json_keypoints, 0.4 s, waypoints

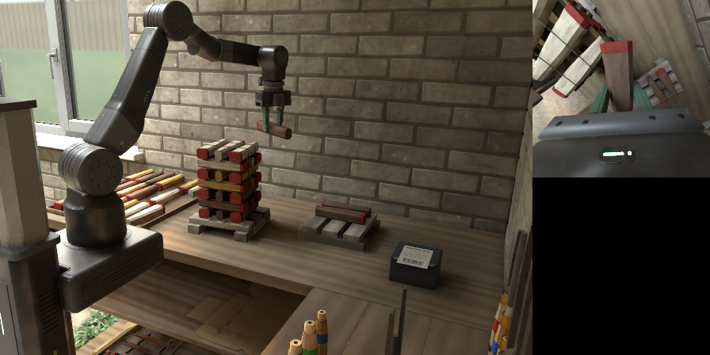R 634 -206 347, 0 0 -100, 86 -52 0, 39. Base. Camera -689 -893 625, 84 45 -29, 48 -88 1
{"arm": {"points": [633.8, -206.3, 466.5, 608.6, -190.4, 346.6, 659.3, -221.0, 346.5]}, "base": [0.0, 0.0, 0.000]}

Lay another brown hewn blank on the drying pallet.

{"arm": {"points": [633.1, -324.1, 378.8, 610.7, -317.2, 258.9, 655.0, -330.4, 258.8]}, "base": [0.1, 0.1, 0.000]}
